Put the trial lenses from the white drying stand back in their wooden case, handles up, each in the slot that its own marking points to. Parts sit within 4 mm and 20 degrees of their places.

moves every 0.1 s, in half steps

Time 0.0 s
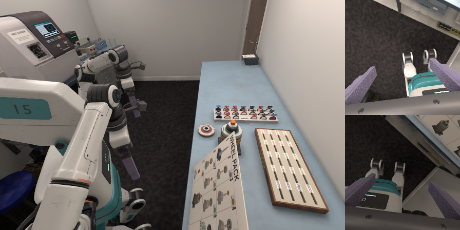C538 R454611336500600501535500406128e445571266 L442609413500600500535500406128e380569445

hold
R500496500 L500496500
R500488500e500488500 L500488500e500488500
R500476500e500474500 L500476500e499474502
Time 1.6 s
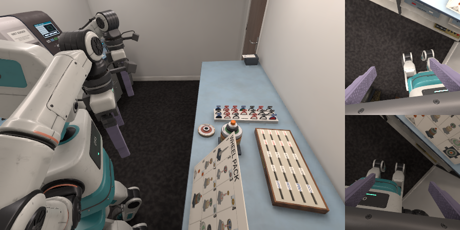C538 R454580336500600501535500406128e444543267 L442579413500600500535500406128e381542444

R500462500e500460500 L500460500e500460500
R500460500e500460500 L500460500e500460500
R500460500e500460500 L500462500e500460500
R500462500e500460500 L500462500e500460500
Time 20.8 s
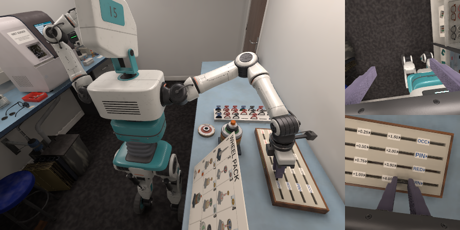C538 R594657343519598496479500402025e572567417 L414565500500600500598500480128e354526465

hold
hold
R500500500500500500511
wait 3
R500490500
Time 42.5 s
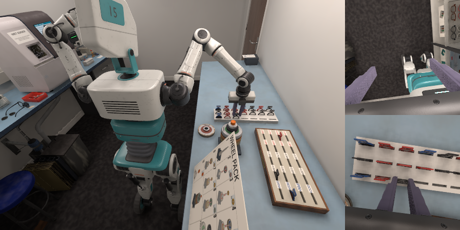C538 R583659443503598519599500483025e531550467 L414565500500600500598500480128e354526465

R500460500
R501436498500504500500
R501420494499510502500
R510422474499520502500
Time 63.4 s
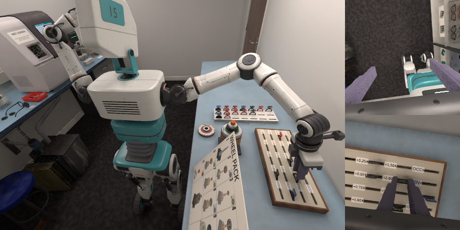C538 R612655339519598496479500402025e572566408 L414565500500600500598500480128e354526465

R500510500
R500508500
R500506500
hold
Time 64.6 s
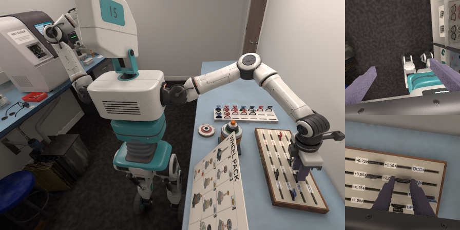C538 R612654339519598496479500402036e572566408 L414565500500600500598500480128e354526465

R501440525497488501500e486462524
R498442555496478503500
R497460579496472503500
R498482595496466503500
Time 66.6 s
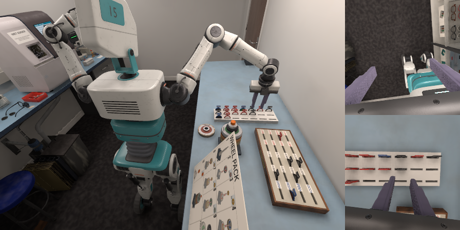C538 R610646443505598518596500473036e544544452 L414565500500600500598500480128e354526464

R501530547500478500500
R501536525503484499500
R502526510503490499500
hold
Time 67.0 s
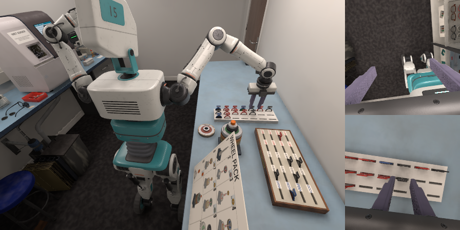C538 R611652448503598519599500483036e546548453 L414565500500600500598500480128e354526464

hold
hold
hold
R500518500
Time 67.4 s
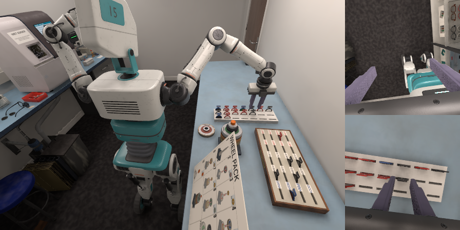C538 R611652448503598519599500483036e546547453 L414565500500600500598500480128e354526465

R500534500e512510494
R500532500
R500522500500500500464
hold
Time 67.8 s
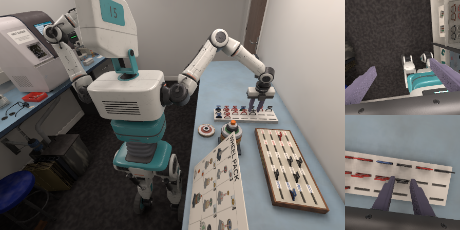C538 R611658448503598519599500483036e548550452 L414565500500600500598500480128e354526464

R498504499
hold
R500500500
hold
R500496500
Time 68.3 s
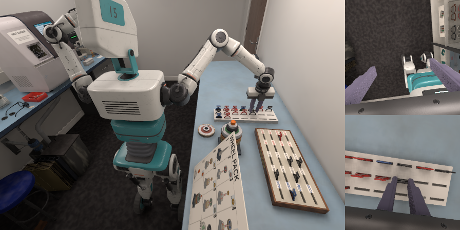C538 R611658448503598519599500483025e548550452 L414565500500600500598500480128e354526464

R500474500
R500448500
R501426494500506500500
R501414480503516499500
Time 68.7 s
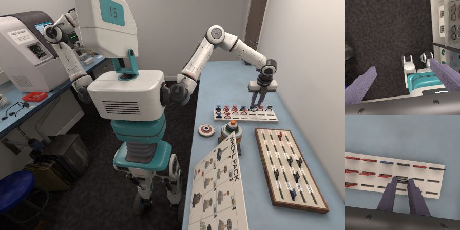C538 R611646447504598519598499480025e544546453 L414565500500600500598500480128e354526464

R499426451504526497500
R501446420504532497500e490466471
R506468401504538497500e502474463
R508484393502542496500e510486465
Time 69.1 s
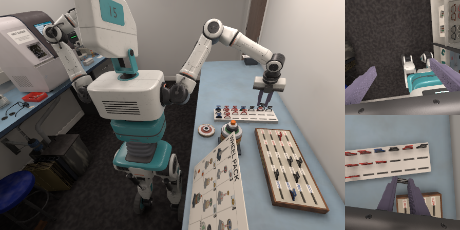C538 R612635429512597520589498455025e541538447 L414565500500600500598500480128e354526465

R508490391500542496500
R512492393499544497500
R515496392496546498500
R517498391496546498500
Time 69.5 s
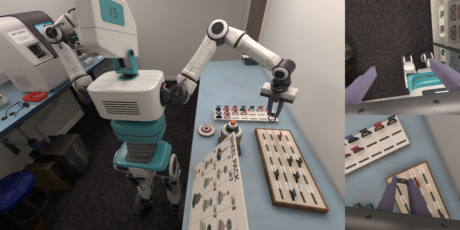C538 R614633405520597514568496427025e546539440 L414565500500600500598500480128e354526465

R517500391496548500500
R514502389496548500500e537520469
R511502390495546502500e537520465
R508502391496546503500
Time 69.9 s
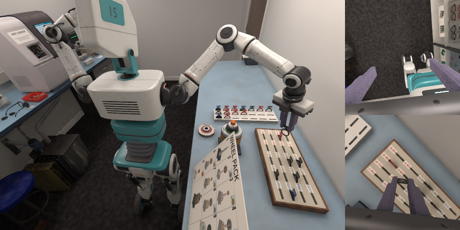C538 R617634380522598503538495408025e555543433 L414565500500600500598500480128e354526465

R507504390498546504500
R507504390501544503500
R508506393502540501500
R508510393502538501500
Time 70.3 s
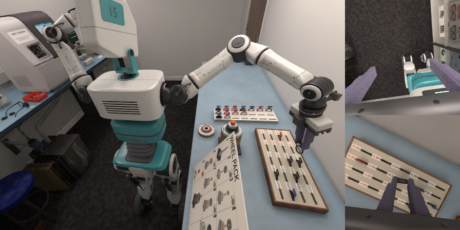C538 R619635356519598498506497400025e564551421 L414565500500600500598500480128e354526465

R508518397504538500500
R510530407504536500500e531564435
R507546435503528499500e527566458
R504556464501518498500e519554480
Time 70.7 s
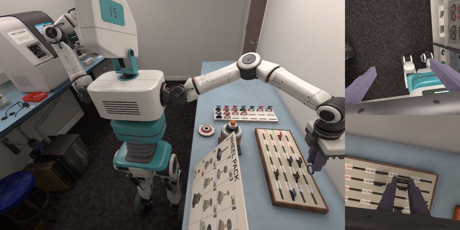C538 R620643338518598497482500402025e572565406 L414565500500600500598500480128e354526465

R501550485499510497500e512534494
R500538496
R500522500
hold
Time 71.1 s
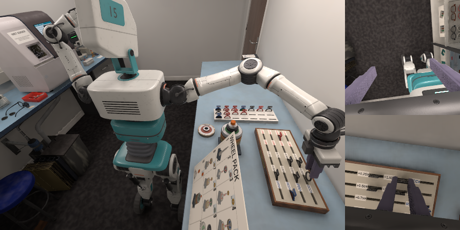C538 R621650337519598496479500402025e573570405 L414565500500600500598500480128e354526464

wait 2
R500502500
R498506499
R498510499
R498510499
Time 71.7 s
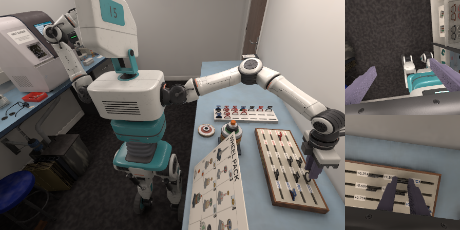C538 R620651337519598496479500402025e573570405 L414565500500600500598500480128e354526464

R500510500
R500512500
R500512500
R500512500
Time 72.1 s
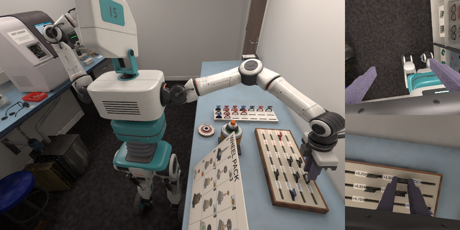C538 R620654337519598496479500402025e573571405 L414565500500600500598500480128e354526464

R500510500
R500510500
R500512500
R500512500
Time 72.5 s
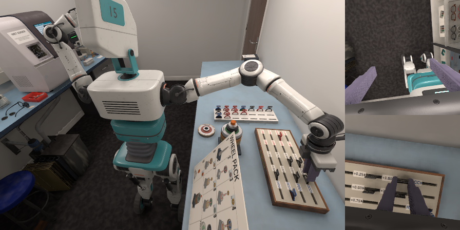C538 R620656337519598496479500402025e574572405 L414565500500600500598500480128e354526464

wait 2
R500500500
hold
R500500500500500500511
hold
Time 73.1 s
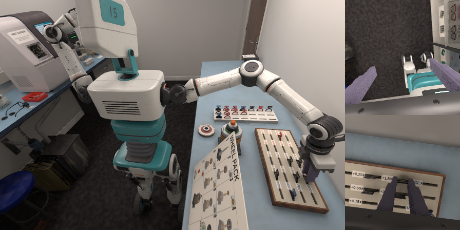C538 R620657337519598496479500402025e574572404 L414565500500600500598500480128e354526464

hold
hold
R500498500
R500478500
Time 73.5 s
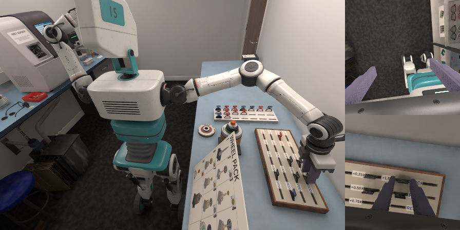C538 R620657337519598496479500402036e574572404 L414565500500600500598500480128e354526464

R500452504500498500500
R495440529500488500500
R487444558497478501500
R483462585497472501500
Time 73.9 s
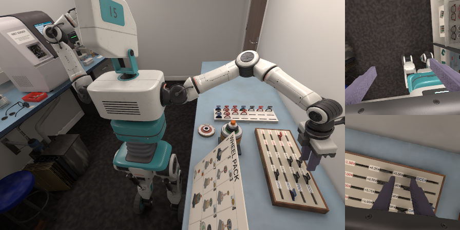C538 R619644346520598497491498400036e571564411 L414565500500600500598500480128e354526464

R480486601497466501500
R480498606497464501500
R480502606497462501500
R477500607500460500500
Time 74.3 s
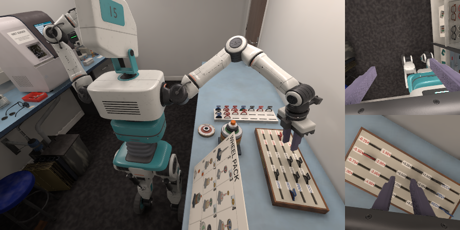C538 R614644369520598500519496402036e564554428 L414565500500600500598500480128e354526464

R476498609502460501500e455458552
R477498607503458499500e454460544
R475498606505456498500
R474500608506454501500
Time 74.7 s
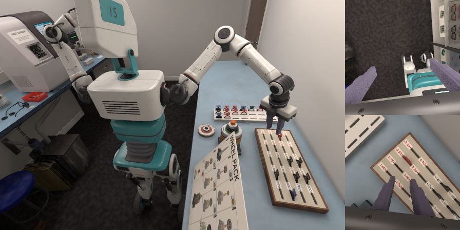C538 R608643393520598509550497413036e554545439 L414565500500600500598500480128e354526464

R476502609505452503500
R477502607504452502500
R477502607504454502500e460482527
R479500608504454502500e463484526
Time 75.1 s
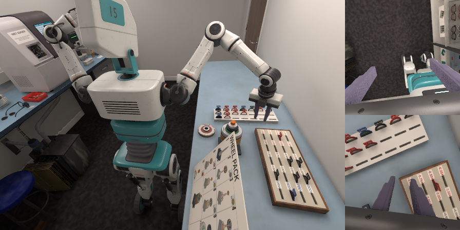C538 R603644417514597517578500437036e544541447 L414565500500600500598500480128e354526464

R481498608501454503500e464492529
R482498607498456504500
R484500606499458502500
R487510591497462501500
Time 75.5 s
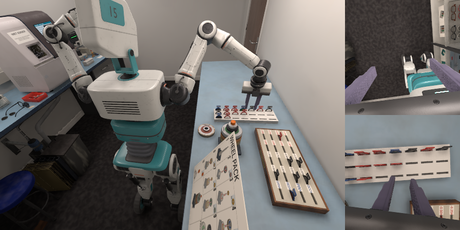C538 R599644441507598519594500467036e536541455 L414565500500600500598500480128e354526464

R488524574497468501500
R493534550500476500500
R498538528500484500500
R499526511500490500500
